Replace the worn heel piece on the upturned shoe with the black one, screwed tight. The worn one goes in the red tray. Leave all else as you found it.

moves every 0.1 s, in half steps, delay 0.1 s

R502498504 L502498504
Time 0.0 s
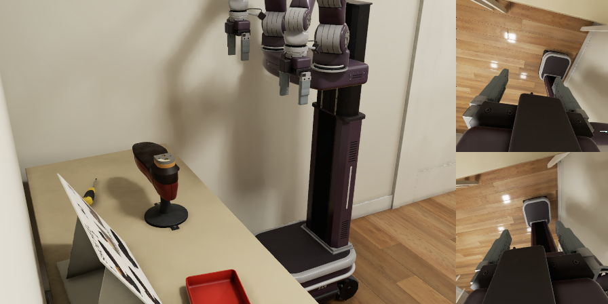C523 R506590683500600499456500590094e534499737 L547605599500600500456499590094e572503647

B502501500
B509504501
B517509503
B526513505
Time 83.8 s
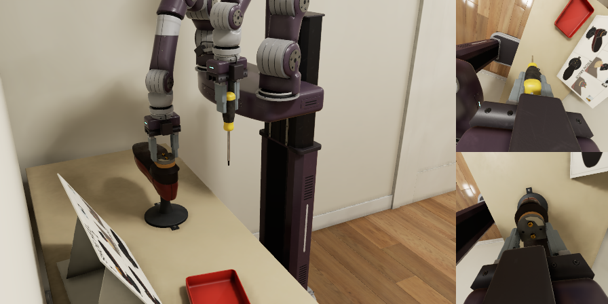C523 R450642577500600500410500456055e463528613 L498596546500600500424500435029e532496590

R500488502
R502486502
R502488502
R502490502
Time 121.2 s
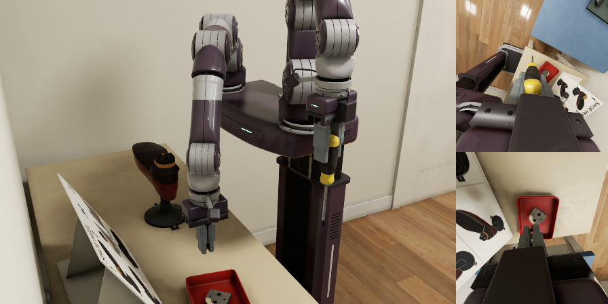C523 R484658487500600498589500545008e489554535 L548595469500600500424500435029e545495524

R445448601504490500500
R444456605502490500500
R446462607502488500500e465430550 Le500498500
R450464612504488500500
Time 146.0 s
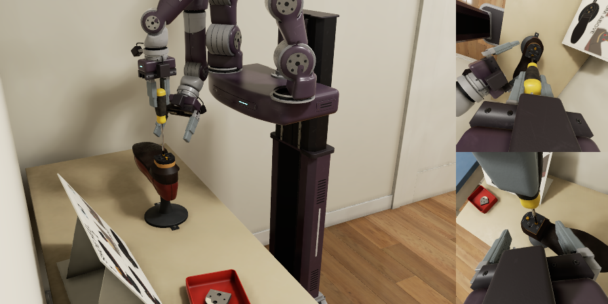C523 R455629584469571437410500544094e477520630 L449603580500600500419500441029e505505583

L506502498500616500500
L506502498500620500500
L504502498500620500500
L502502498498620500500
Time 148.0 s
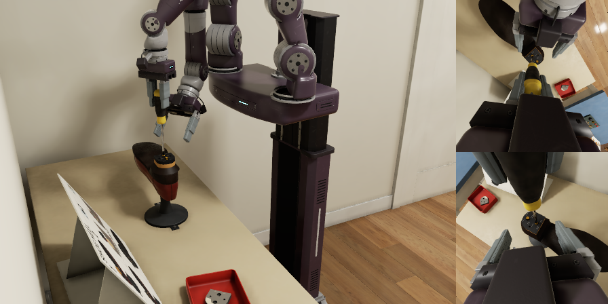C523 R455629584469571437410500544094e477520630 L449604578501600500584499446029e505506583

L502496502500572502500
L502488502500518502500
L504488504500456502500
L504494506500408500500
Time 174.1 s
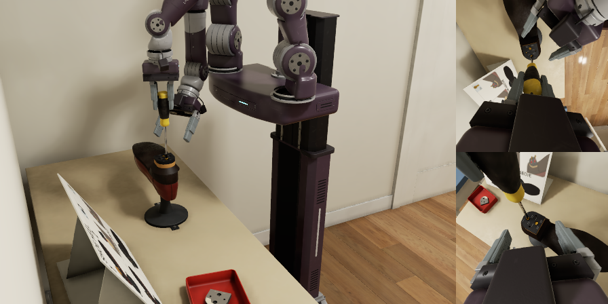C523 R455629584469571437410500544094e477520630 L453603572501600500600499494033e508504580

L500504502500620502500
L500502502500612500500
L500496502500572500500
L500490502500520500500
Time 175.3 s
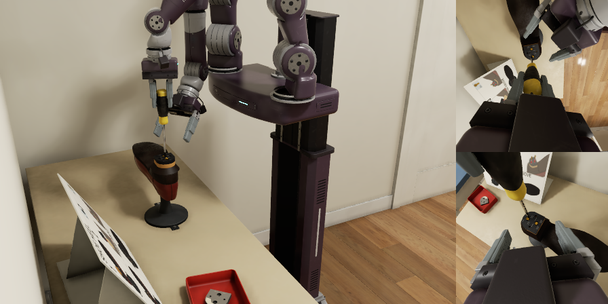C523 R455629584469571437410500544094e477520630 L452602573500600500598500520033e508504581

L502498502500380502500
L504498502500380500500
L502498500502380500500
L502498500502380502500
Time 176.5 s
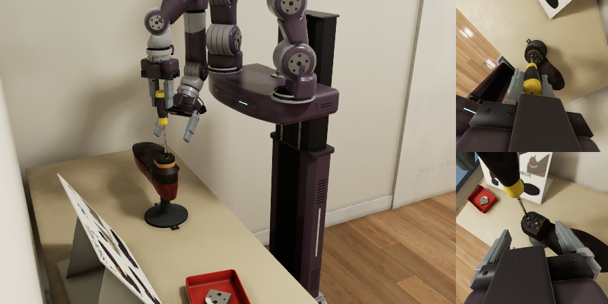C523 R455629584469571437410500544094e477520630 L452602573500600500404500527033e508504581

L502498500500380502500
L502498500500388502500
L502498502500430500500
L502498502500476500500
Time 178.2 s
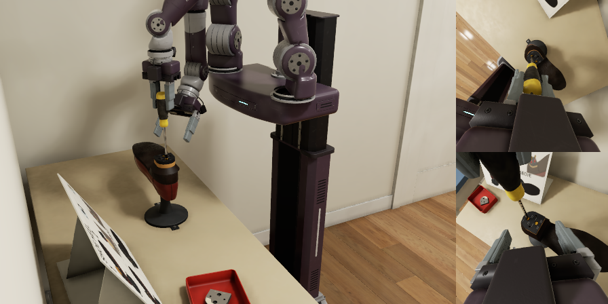C523 R455629584469571437410500544094e477520630 L452603573500600500408500540033e508504581

L504504498500622498500
L504504498500620498500
L504504498498620500500
L504504498498622500500
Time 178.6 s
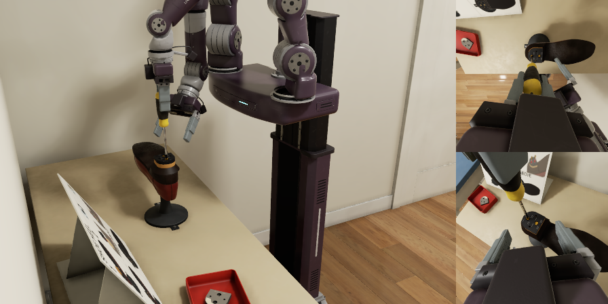C523 R455629584469571437410500544094e477520630 L453603573500600501484499599033e508504580

L502504498498620500500
L500504498498622498500
L500504498498622500500
L500504498500620500500
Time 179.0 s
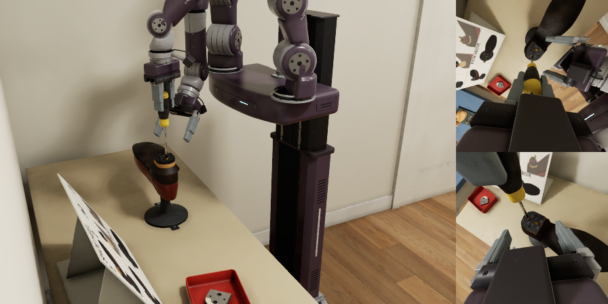C523 R455629584469571437410500544094e477520630 L453603573500600500567500574033e508504580

L500504498500620500500
L500504500498620500500
L500504500498622500500
L498504500500620500500
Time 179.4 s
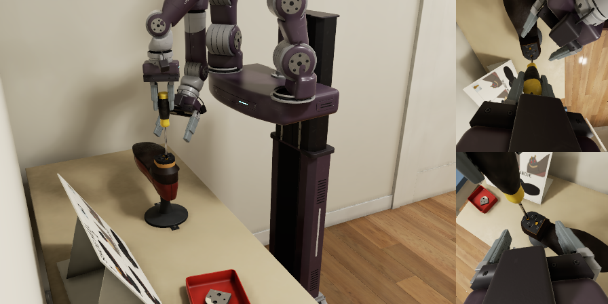C523 R455629584469571437410500544094e477520630 L453604572500600500600500505033e508504580

L498504500500620500500
L500502502500612500500
L500496502500572502500
L502490502500520500500
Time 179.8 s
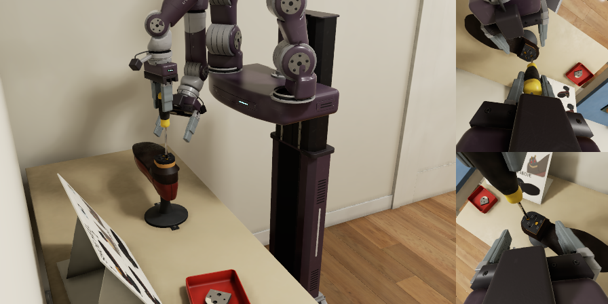C523 R455629584469571437410500544094e477520630 L452604572500600500560500420033e507505580

L500488504500456500500
L500494506500406502500
L502498506500386502500
L502498502500382500500
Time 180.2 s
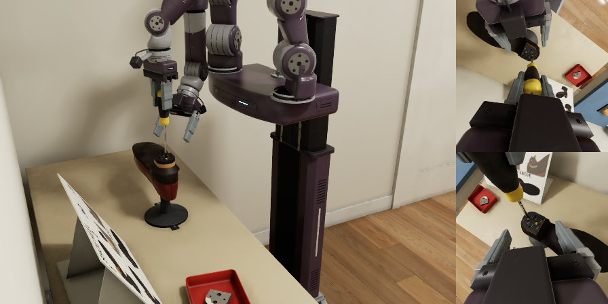C523 R455629584469571437410500544094e477520630 L452602572500600500570500429033e508504581

L502498500500380500500
L502498500500380500500
L502498502500380500500
L502498502500382500500
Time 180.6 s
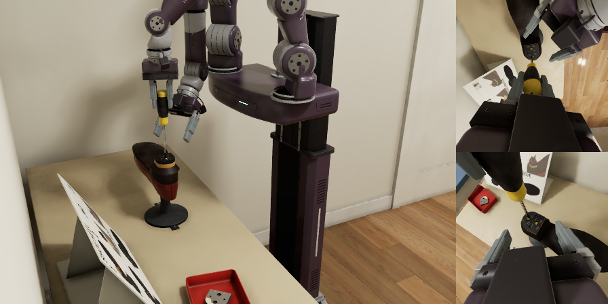C523 R455629584469571437410500544094e477520630 L452602573500600500598500520033e508504581

L502498502500382500500
L502498502500380500500
L502498502500380502500
L502498500500380502500
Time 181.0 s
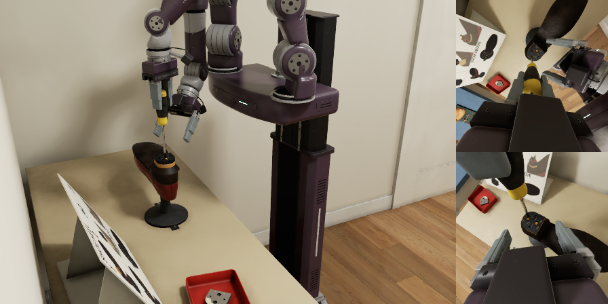C523 R455629584469571437410500544094e477520630 L452602573501600500546500589033e508504581

L502498500500380500500
L502498502500382500500
L502498502500382502500
L502498502500382502500
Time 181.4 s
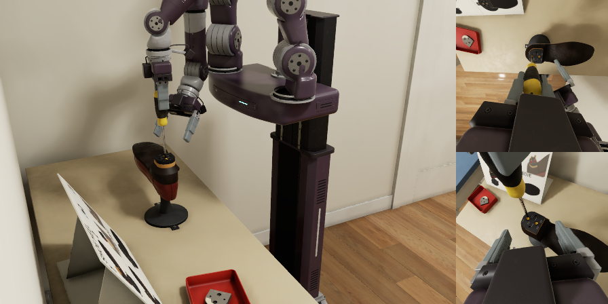C523 R455629584469571437410500544094e477520630 L452602573501600500460500591033e508504581

L502498500502380502500
L502498500500380502500
L504498502500380500500
L502498502500380500500
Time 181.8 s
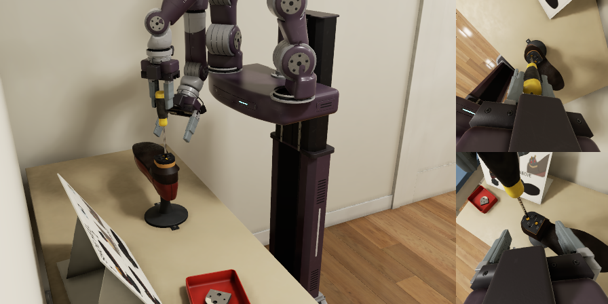C523 R455629584469571437410500544094e477520630 L452602573500600500403500526033e508504581

L502498500500382502500
L502498502500390502500
L502498502500430500500
L502498502500474500500
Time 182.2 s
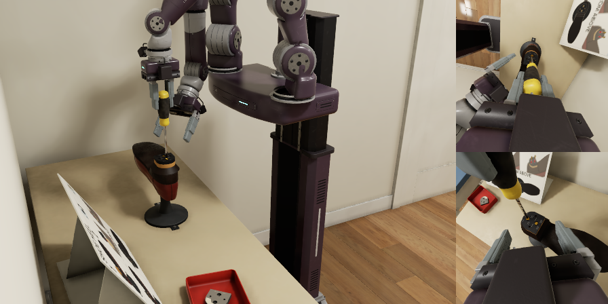C523 R455629584469571437410500544094e477520630 L452602573500600500418500443033e508504581

hold
hold
L502504500500500500500
L502510500500508500500
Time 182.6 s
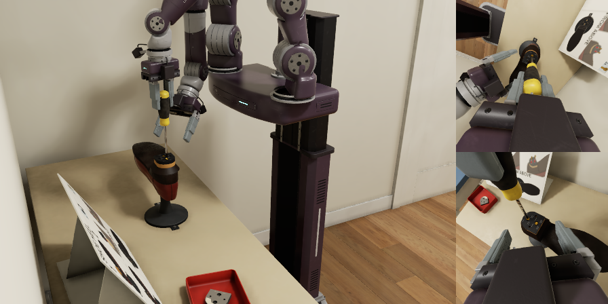C523 R455629584469571437410500544094e477520630 L452602573500600500425500434033e508504581

L502508500500548500500
L504504502500594500500
L504502502500616500500
L504502502498618498500
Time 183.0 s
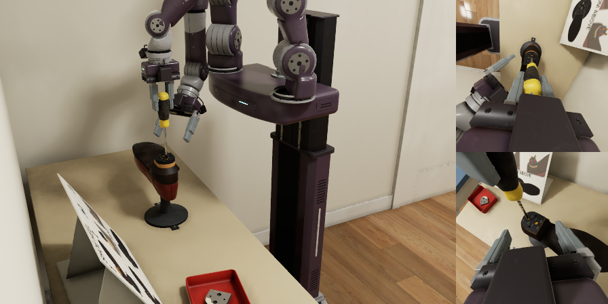C523 R455629584469571437410500544094e477520630 L452604573500600500406500465033e508505580

L504502502498620498500
L504502500500622498500
L504502500500622498500
L506502500500622500500
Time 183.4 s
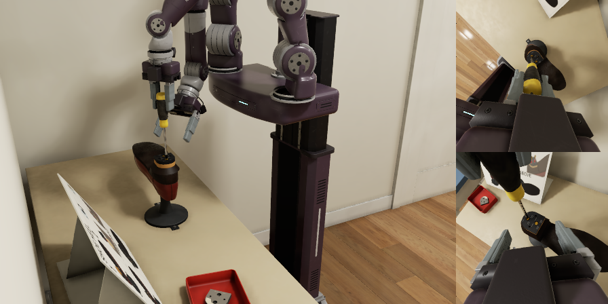C523 R455629584469571437410500544094e477520630 L453604573500600500413500549033e508505581

L506502500498622500500
L504502498498622500500
L502502498498620498500
L502502498498620498500
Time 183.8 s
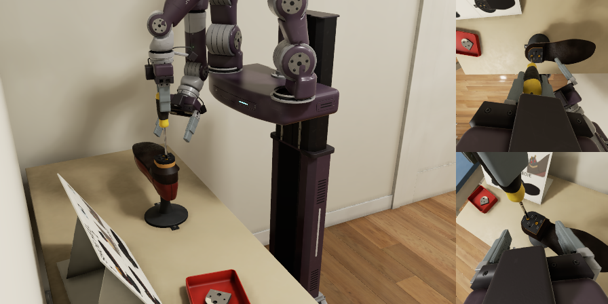C523 R455629584469571437410500544094e477520630 L453604573499600500485499599033e508504581

L502502498498620500500
L502502498498620500500
L502502498498620500500
L500502498498622500500
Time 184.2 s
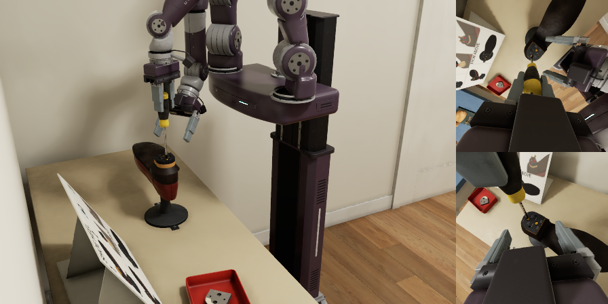C523 R455629584469571437410500544094e477520630 L453604573500600500567500574033e508504580

L500502498500620500500
L500502498500620500500
L500502500500620500500
L498502500498620500500
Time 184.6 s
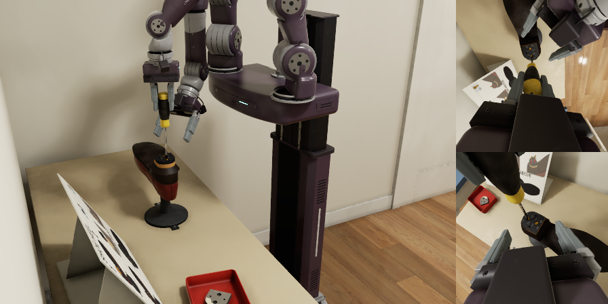C523 R455629584469571437410500544094e477520630 L453604572500600500600500494033e508505580

L498502502500622500500
L500502500500614500500
L500496500500572502500
L502488502500518502500
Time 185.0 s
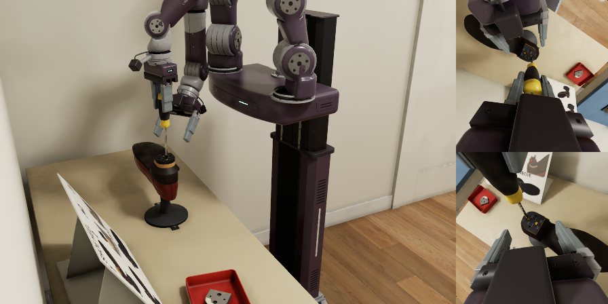C523 R455629584469571437410500544094e477520630 L452604572501600500560500420033e507505580

L500488504500456500500
L500494506500406500500
L500498506500384500500
L502498504500382500500
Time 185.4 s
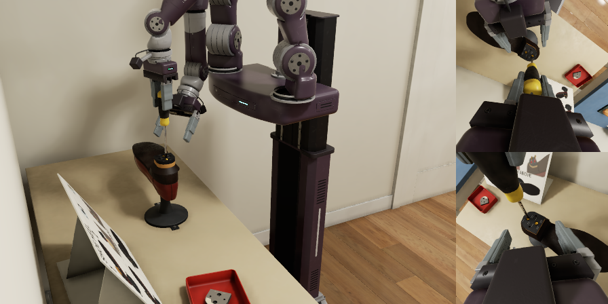C523 R455629584469571437410500544094e477520630 L452603572500600500578500437032e508504580

L502498502500380500500
L502498500500382500500
L502498500500382500500
L502498500500380500500
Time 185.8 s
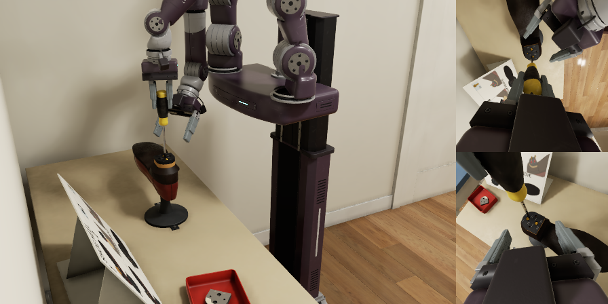C523 R455629584469571437410500544094e477520630 L452603573500600500598500520033e508504580

L502498502500380500500
L504498502500380500500
L504498502500380500500
L502498502500380500500
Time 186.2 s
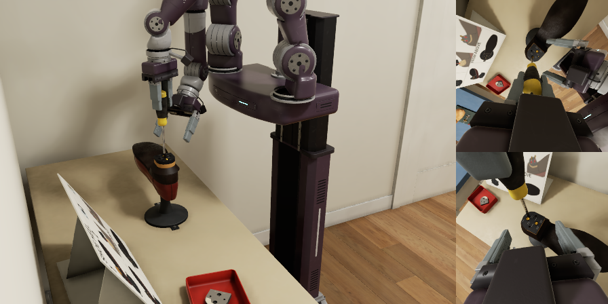C523 R455629584469571437410500544094e477520630 L452603573500600500546500589033e508504580

L502498502500380500500
L502498500500382502500
L502498500500380502500
L502498502500380500500
